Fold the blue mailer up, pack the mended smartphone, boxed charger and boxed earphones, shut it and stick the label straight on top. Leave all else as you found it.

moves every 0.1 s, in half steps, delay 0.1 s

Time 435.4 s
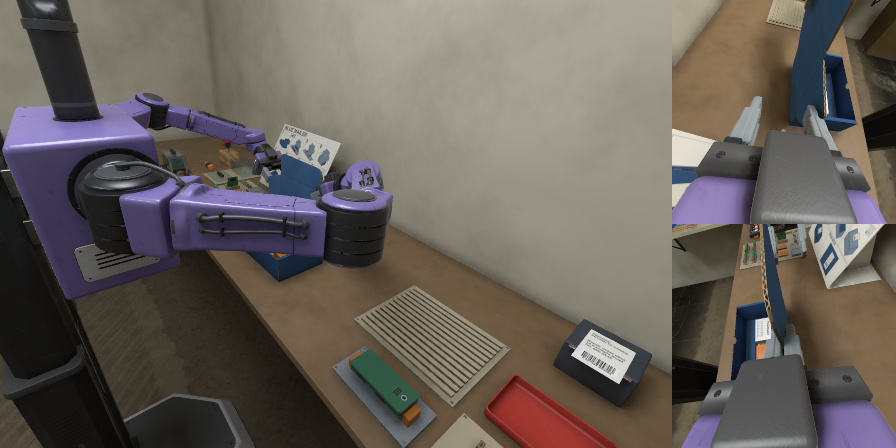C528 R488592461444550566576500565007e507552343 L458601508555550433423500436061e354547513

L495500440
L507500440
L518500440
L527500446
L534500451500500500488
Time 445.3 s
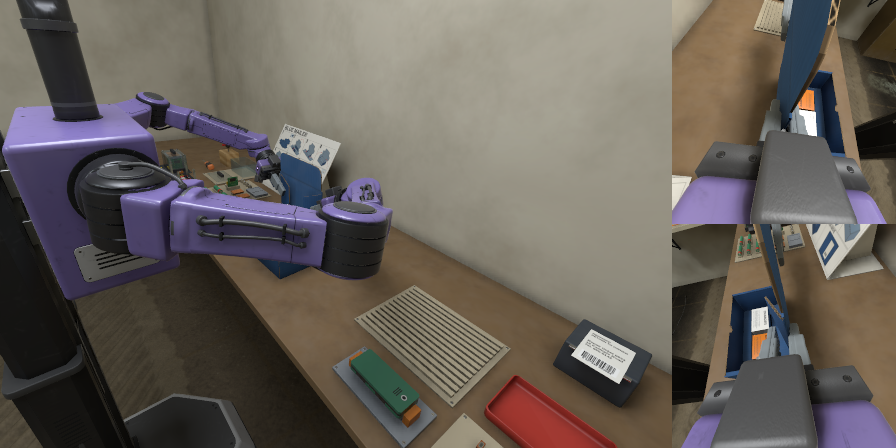C528 R488601460445550567577500564031e507555342 L465601488554550433422500437030e357546513

R504500497 L499500504500496500526
R505500483500500500512 L483500509500498500515
R511500457 L460500517
R517500438 L442500529
R534500421 L430498549
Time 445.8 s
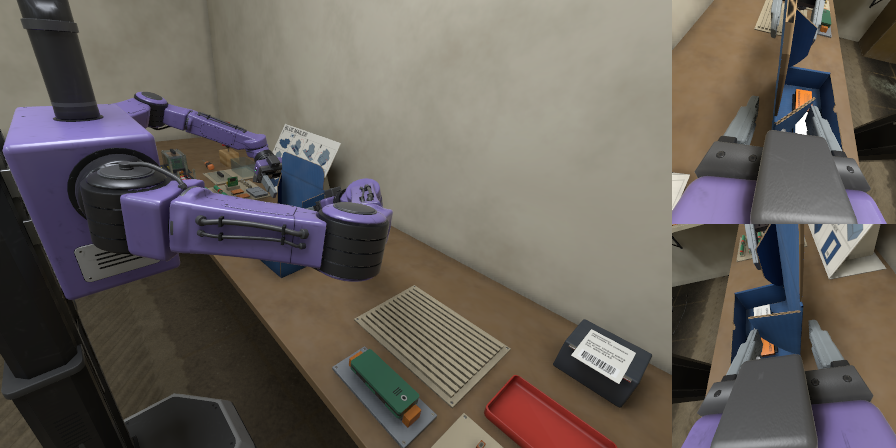C528 R489601457445550567577500564068e507555340 L462601490555550433423500436069e355546513

R545500421 L429500559
R538500442 L450500550
R521500472498498500503
hold
hold
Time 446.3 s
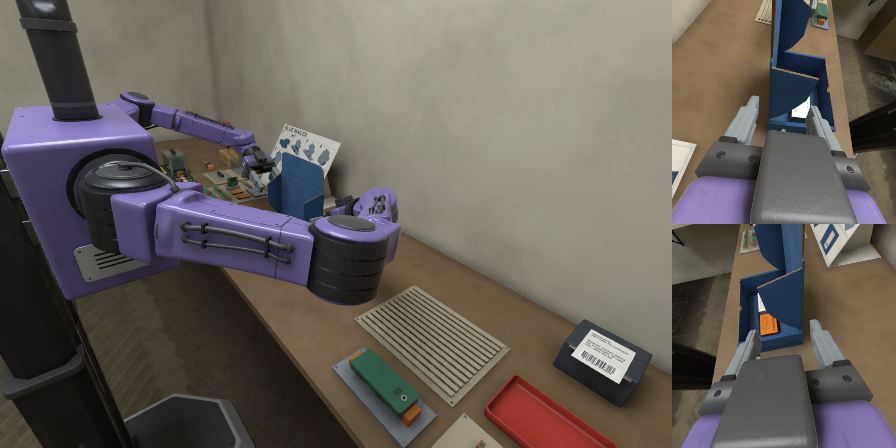C528 R496601444445550567577500564071e505555328 L451601499555550433423500436069e345546512

R500500500500500500500
hold
hold
hold
hold
R488504488483512509487 L478468504515492514513
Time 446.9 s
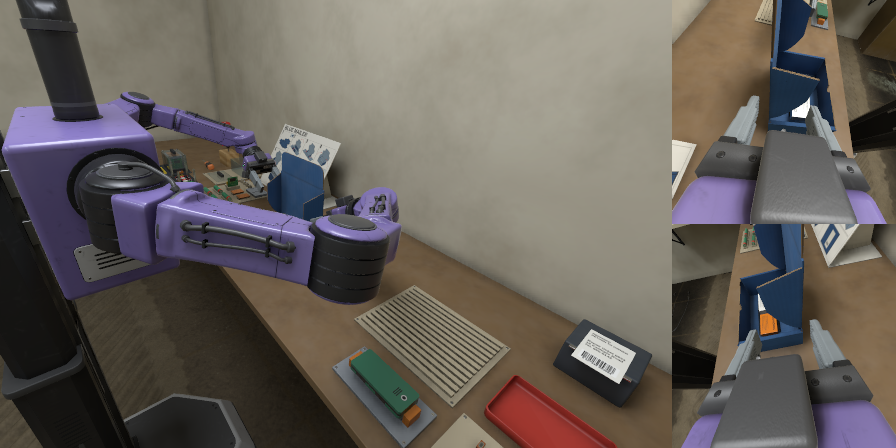C528 R496601444445550566577500564071e505554329 L451601499555550433423500436069e345546512

R473508474467524518476 L459434507529482527523
R463510462454532527500 L445404510541476537500
R458508457452534527489e495472470 L448400507544474541500
R460510460452534527500 L479402506542474541500
R463516466450536527491 L515406503542474539500e535426494
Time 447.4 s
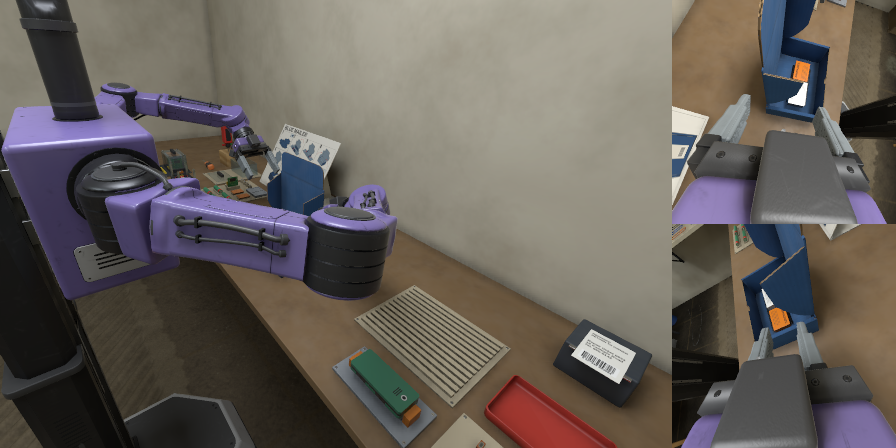C528 R491602439448558563584523548036e504550325 L443588500551571451431500428092e335539509

R467520473452538527500 L548408497541476537500
R467522477454540527493 L564408493541476535500
R467526486456542526500 L569410488541476533500
R468530494458544524493 L571418487538476532500
R469534499457546522500 L576442484531480525500
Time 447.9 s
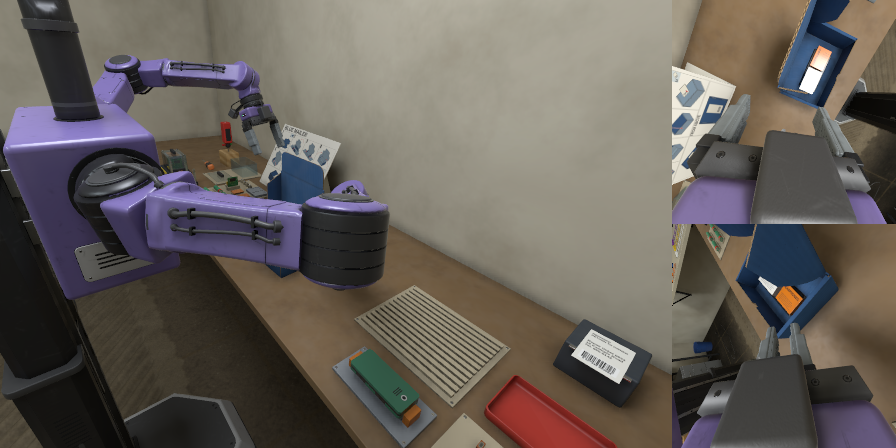C528 R483607433452568555585551510020e504544323 L452568500534593485445506417092e349519505

R468536504459548522495 L586470482524482518500
R469536506459548522500 L592496479519486513500e618466454
R469536506459548522494 L596508479516488511500e618482454
R470536505459548520500 L597514476516488509500e617496452
R472536505461546519500 L593514477514490508500
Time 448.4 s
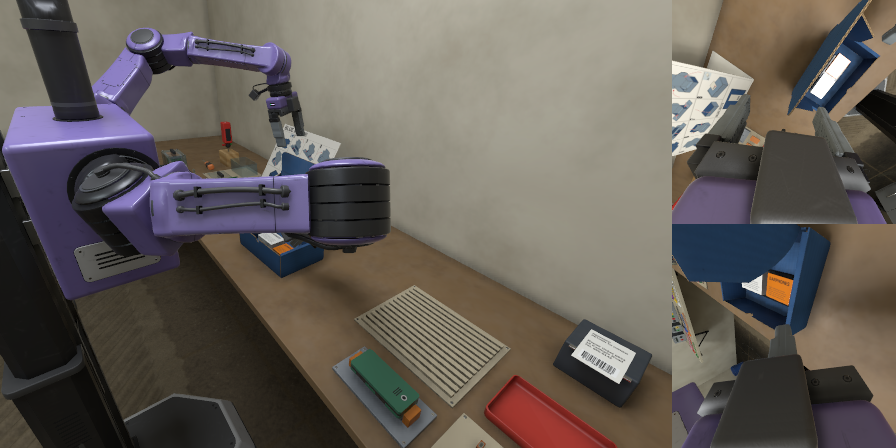C528 R476615434459578547569561460000e505534334 L472561496518598508455515412092e381504492

R480534502474532513500 L564518482511492504500
R488530500e501498528 L533520492
R496526501496504501500e504512511 L506522499
R496522501 L498520500
R498518502 L498516500
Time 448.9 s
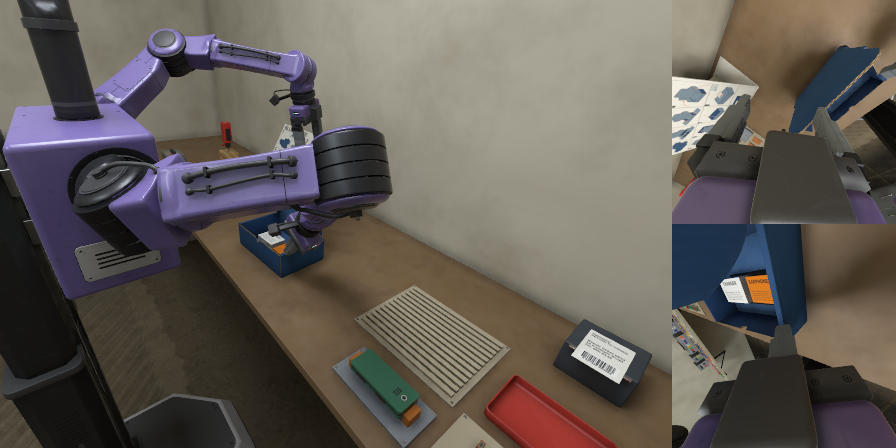C528 R473622434461582542556557440000e505532341 L482565493515598515459520411092e390506488

R500516500 L498516500
R502510500 L490514492
L481518483500500500503
L471522475
L466526468
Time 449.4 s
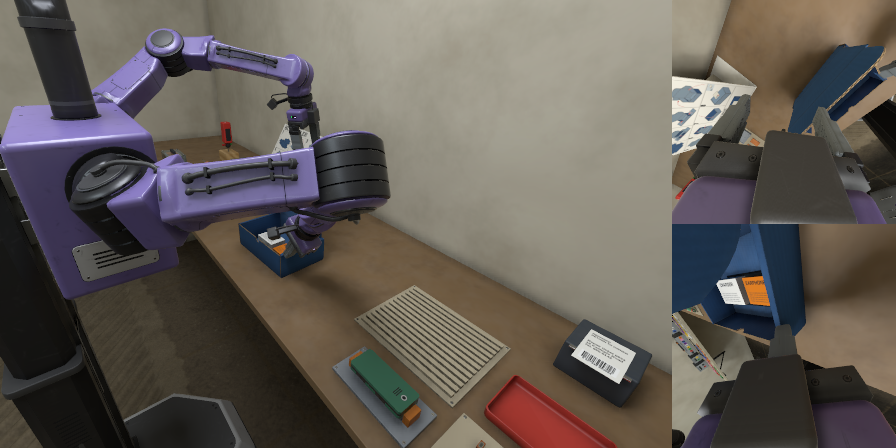C528 R472624435461582543556558440000e505533342 L481567491515598514459519411093e389505488

L461530462
R502508500498500500500 L458534461e465490508
L461544464e469494510
L466554470502500500500
L475566476
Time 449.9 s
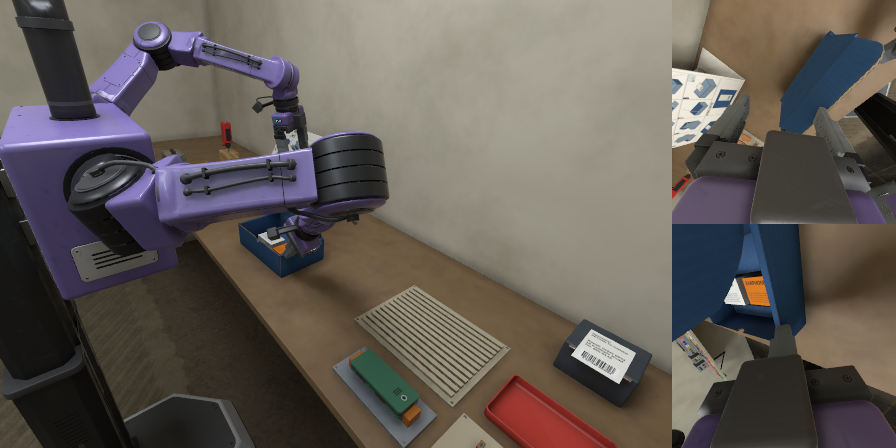C528 R472624434461582543555558440000e505534342 L471569483515598513459518411094e382502489

L480570481
L488568488
L493568493500500500500
L502570500495500505500
L507566505490500512481
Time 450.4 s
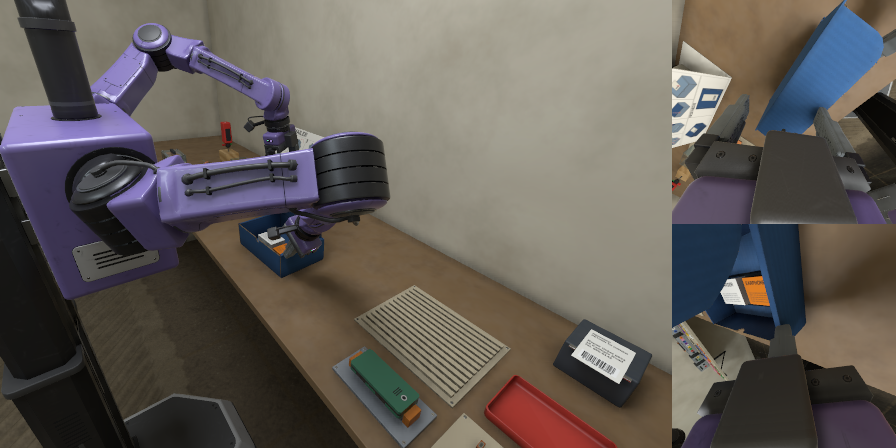C528 R472624434461582543555558440000e505534342 L466582479514598513459518411094e381503491

L507548503488500512500
L502526498492500510462e516522509
L496508491493500507500
L494502489495500507500
L496502491
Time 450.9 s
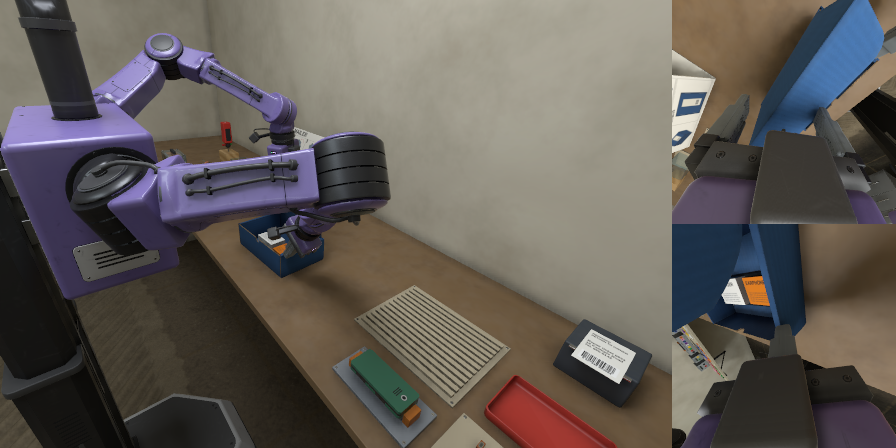C528 R472624435461582543555558440000e505534341 L466591478507600506457509410094e386508493

hold
hold
hold
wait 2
L490514490497514505500
L476526478493528507495
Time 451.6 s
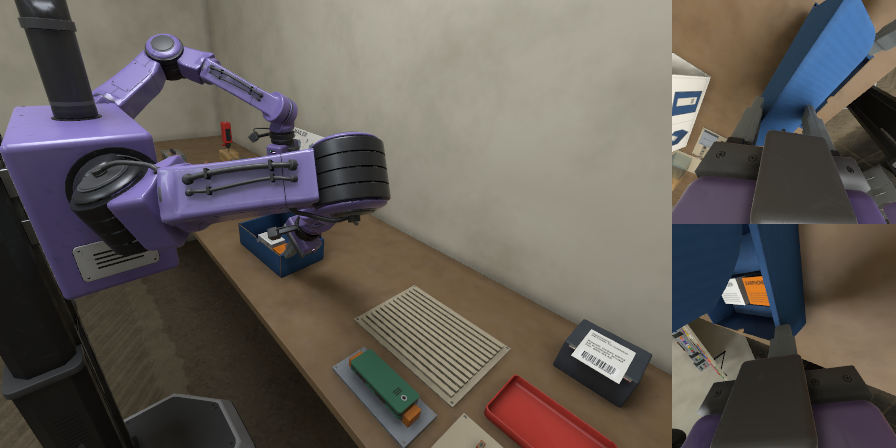C528 R472624434461582543555558440000e505534342 L466590477505600505457507410057e386508492

L466540468492538510500
L462546468494540509497
L464552470499538504500
L466556472502536500500e495522517
L471560475507528495500e496518513
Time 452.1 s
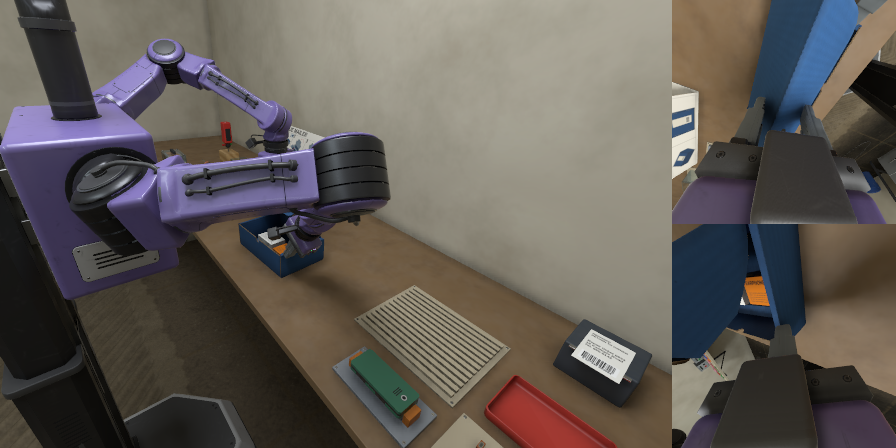C528 R472624434461582543555558440000e505534342 L459597471501600500437501423052e385511495

L474562478510520490505
L478564482516510485500
L483564485519504480504
L486560488520500478500
L490554492518500478503e521494484
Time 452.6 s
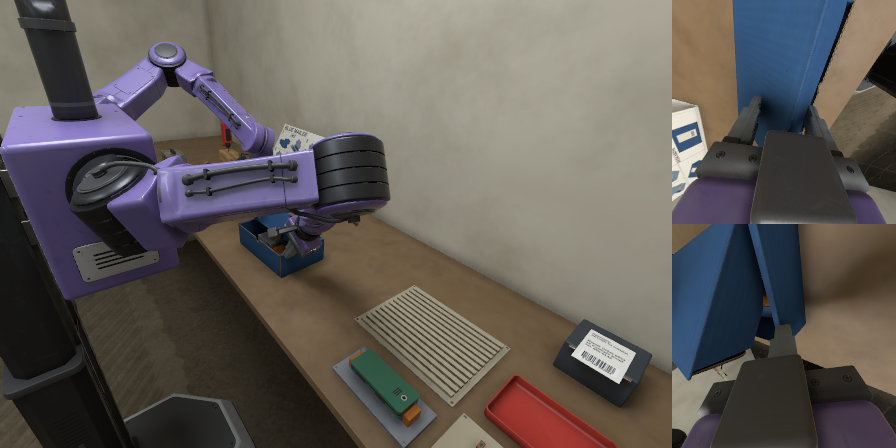C528 R472624434461582543555558440000e505534342 L454609466510599509427513433064e385512496

R500508500 L491544494513500483500
L490536492
L488532490497500505500
L485530486486500515507
L488532488485500517500
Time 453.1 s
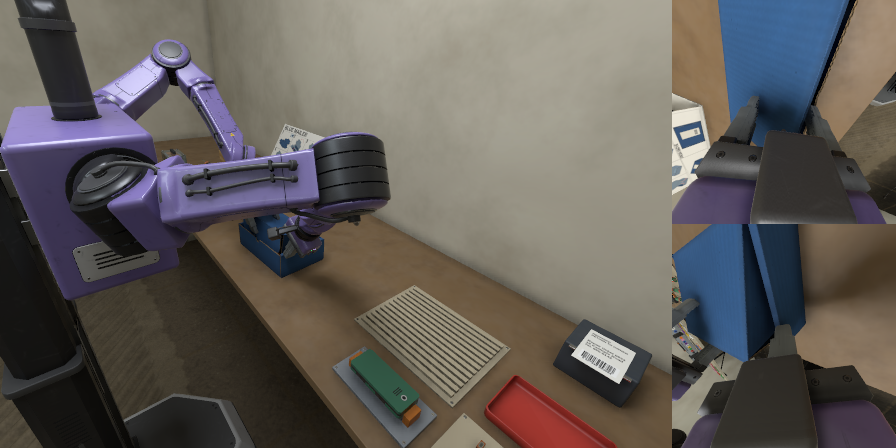C528 R472624434461582543555558440000e505534342 L451618464520596518429527435069e389512493

L493536493
L495534497
L498530498
L500520500
hold
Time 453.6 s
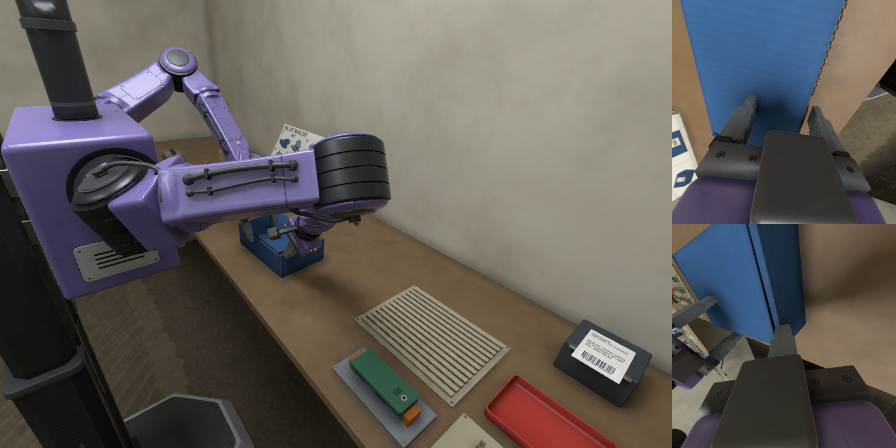C528 R472624434461582543555558440000e505534342 L450624462513598512427518434076e392516494

hold
hold
R502482500 L502472500e485490505
R504458499499498496510 L500438500498496502503e468474504
R509440494501488482506 L485408507496484503500
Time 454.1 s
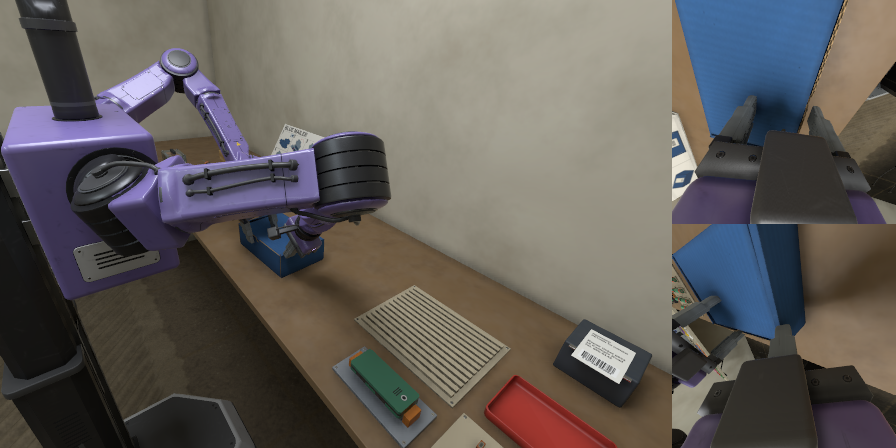C528 R473623434461582542555558440000e505533341 L450624462513598512428518433077e392516494

R514440487504476465500 L464398517495466505500
R518448478505466448500 L440396527493448505500
R522452478506462442508 L429396535493434507505e397444494
R526454475505460438500 L420398539492426510500e387450492
R528452477505460436506 L418396539492424510500e384458486
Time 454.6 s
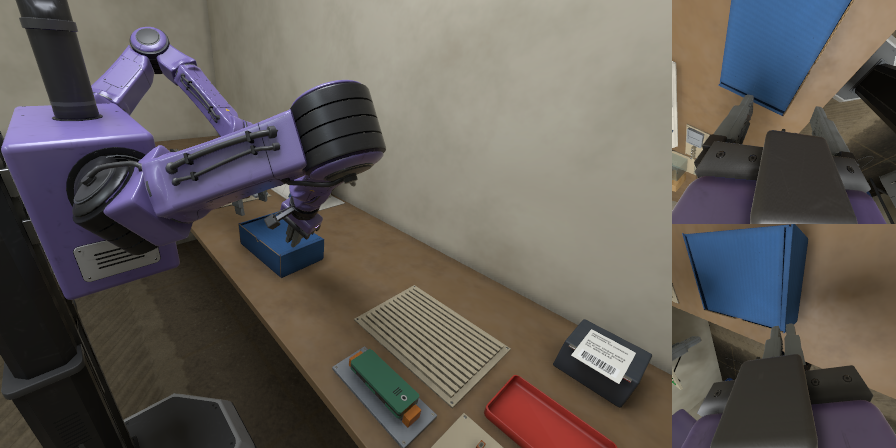C528 R476611431479590539581539455010e501520339 L440602467507599511452513413084e375505494

R532452476505460436500e464440482 L418396539490422510500e383462481
R539456479501460439506e468452481 L418394539492422510505e383480484
R562468483494466444500e476466492 L420396539490422512500e386506498
R591482486485472450506e483474505 L420396539492424512503e390530510
R613494486478480455500e490484512 L420396541490424512500e399544512
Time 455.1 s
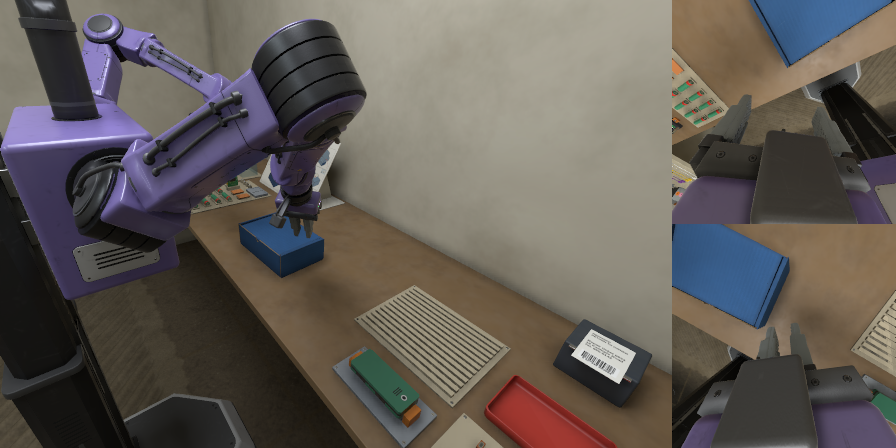C528 R486601426510592538598497482026e494508335 L422579475496600504506504400092e350499492

R622500478476484460500e497494507 L420396541492424512500e406548511
R616502459482486467500e500506480 L422396539492422512500e419554511
R609502438487486474500e503518449 L425400536492428512500e436560516
R597502417493486481500e500534413 L448430526495448507500e460546513
R591504406497486484500e496550389 Le483524507
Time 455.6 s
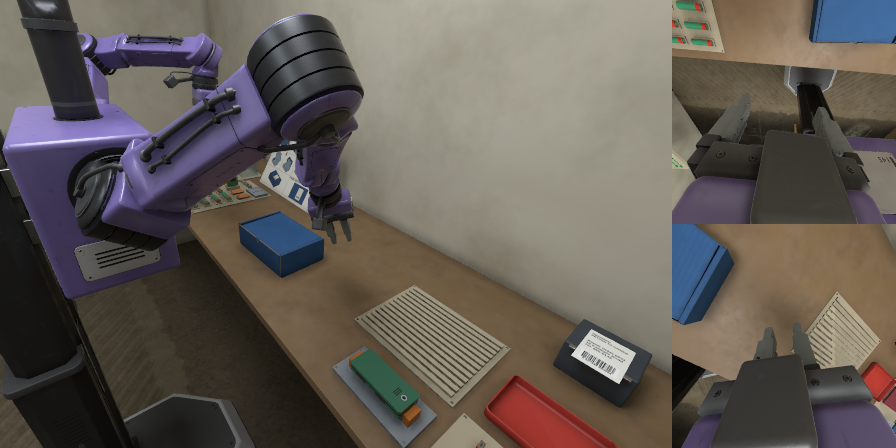C528 R510601419529591528595470497026e493508332 L406557483490599492557499418092e329510495

R586504401499486486500e490564376 L493492505
R582506402500488488500e482574377
R559506420498490490500
R535504445499494494500
R518502464499496496500
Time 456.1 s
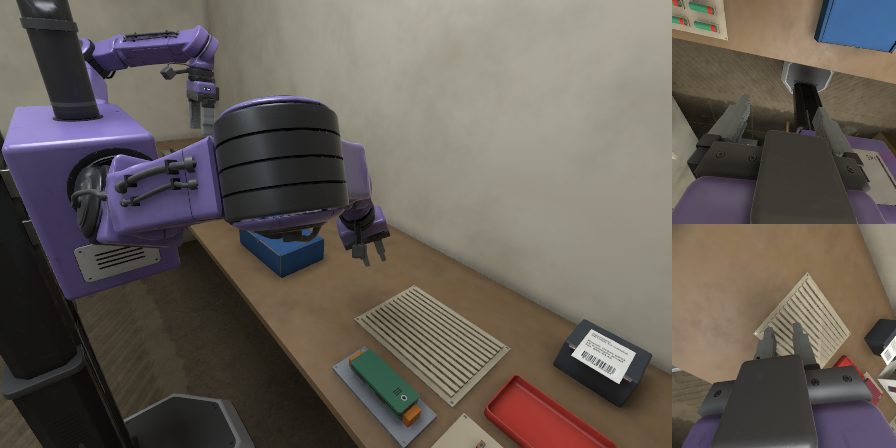C528 R527602399535588531592461506026e490521308 L404554484490599492563500422092e327513496

R515502473499496496500
R515502473
R515502473499496496500e490576455
R513500471500496498500e487658441
R509502470499496496500 L500500498
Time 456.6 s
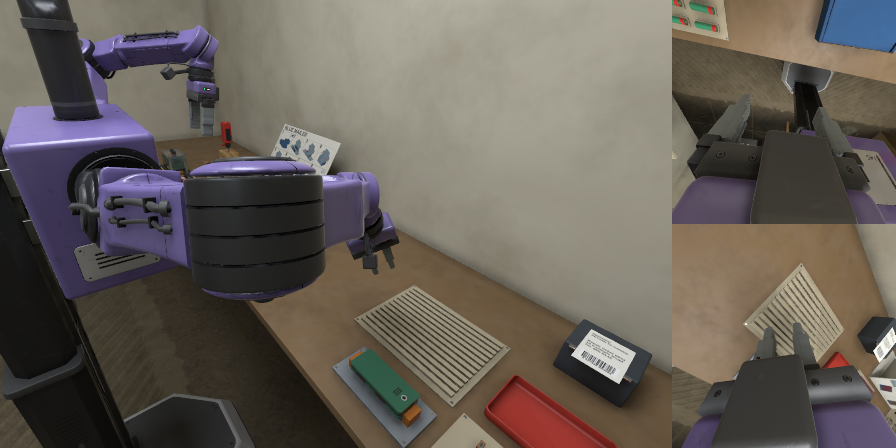C528 R530602393536588532591459509026e487529299 L404555484490599491563500422092e327513496

R507502462499496496500e456748469
R506504454499496494500e445692488
R503504451499496496500e440620484
R501502451499496494500e448560481
R497500440499494494500e437546475
